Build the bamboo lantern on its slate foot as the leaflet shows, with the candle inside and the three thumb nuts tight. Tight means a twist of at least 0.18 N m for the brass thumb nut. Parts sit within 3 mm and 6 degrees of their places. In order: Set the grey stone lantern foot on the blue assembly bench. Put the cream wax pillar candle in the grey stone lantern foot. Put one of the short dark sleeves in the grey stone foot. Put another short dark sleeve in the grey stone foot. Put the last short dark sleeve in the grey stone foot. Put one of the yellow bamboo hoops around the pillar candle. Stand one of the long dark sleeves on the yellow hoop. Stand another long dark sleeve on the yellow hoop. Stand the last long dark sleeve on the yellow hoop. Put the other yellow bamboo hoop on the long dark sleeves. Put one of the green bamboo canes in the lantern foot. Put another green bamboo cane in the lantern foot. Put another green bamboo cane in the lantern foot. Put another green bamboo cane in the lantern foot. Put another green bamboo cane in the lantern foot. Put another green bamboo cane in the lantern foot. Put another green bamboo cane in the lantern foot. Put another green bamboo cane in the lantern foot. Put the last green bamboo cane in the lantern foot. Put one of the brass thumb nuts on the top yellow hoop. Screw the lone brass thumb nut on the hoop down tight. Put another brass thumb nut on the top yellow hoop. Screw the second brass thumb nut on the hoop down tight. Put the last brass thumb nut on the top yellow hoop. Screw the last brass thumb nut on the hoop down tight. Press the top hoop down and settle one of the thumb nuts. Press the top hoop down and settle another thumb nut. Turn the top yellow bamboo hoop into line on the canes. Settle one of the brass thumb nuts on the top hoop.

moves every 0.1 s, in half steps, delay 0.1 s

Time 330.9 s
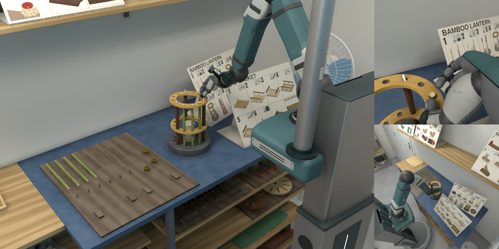C529 R509669629434575503503499600014t518525606i518564608m506544571e569551571

Rt498501500
hold
R500490500t499502500
R500472500
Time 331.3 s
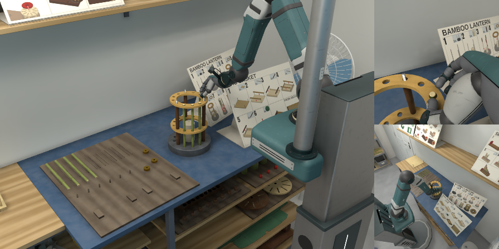C529 R509669629434575503503499600013t517526606i518564608m506544574e569551571

R500446500t500502500
R500422500t501503501
R492420494502494498500
R473436483508484492500
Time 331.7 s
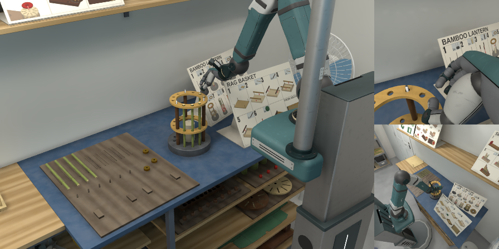C529 R509658629434575503503499600011t516528606i518564608m506544574e575546563

R457464476513476487500t501500499i500498499
R449494472515472485500t501500500i500499500
R446512468515470485500
R446518466517470485500
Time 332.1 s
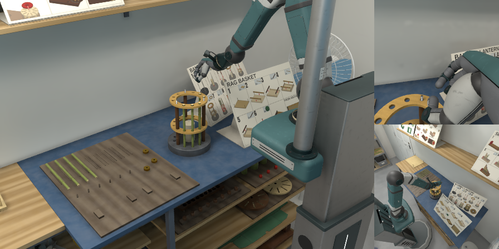C529 R502650625440580500488491599009t518530606i518563608m506544574e577543557

R446518466517470485500
R446518464517470487500
R446518464517470487500t500501500
R446518464517470487500
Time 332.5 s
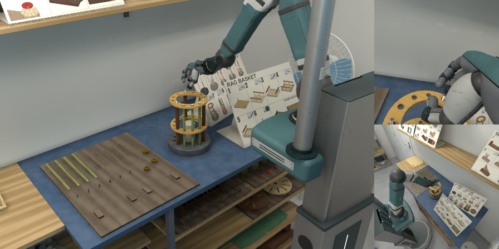C529 R491654618449586499465481592009t518530607i518564608m506544574e571546559

R444518467519470487500
R446520464520470489500
R446518464520472489500
R446518462520472489500
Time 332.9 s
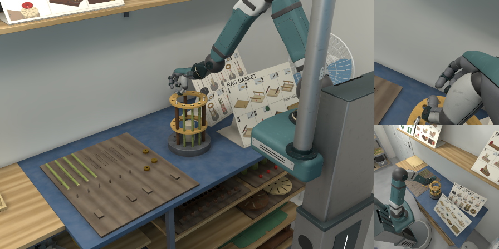C529 R481658611458591501444473578008t518531607i518564608m506544574e564549559

R446518462520472489500
R444518463522472489500
R446520462522472489500i500499500
R446520462522472491500
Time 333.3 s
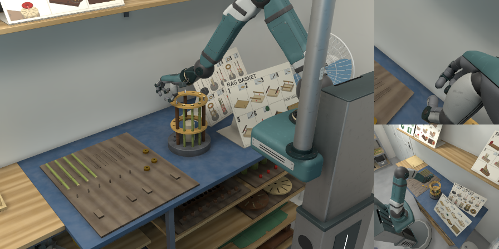C529 R470662604465594507427468560008t518531607i518564608m506544574e557552559

R446518462522472491500
R446520462522472491500
R448520462524472493500
R446520460524472493500
